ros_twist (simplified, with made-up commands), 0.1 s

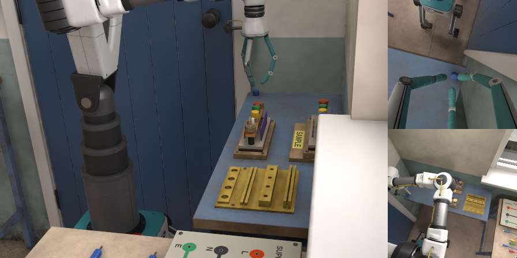R 446 208 49, 0 -1 -100, 26 97 -1, 27, tips 0 -20 199, 17 10 200, -18 10 200. Base. Camera 668 -1287 569, -25 88 -41, 97 25 -7

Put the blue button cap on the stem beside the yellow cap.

twist: {linear: {x: -0.001, y: 0.000, z: -0.010}, angular: {x: 0.00, y: 0.00, z: 0.00}}
gripper: {position: 0.027}
thumb: {thumb_x: 0.000, thumb_y: 0.000, thumb_z: 0.000}
index: {index_x: 0.000, index_y: 0.000, index_z: 0.000}
middle: {middle_x: 0.000, middle_y: 0.000, middle_z: 0.000}
cmd_vel: {linear: {x: 0.000, y: 0.000}, angular: {z: 0.00}}
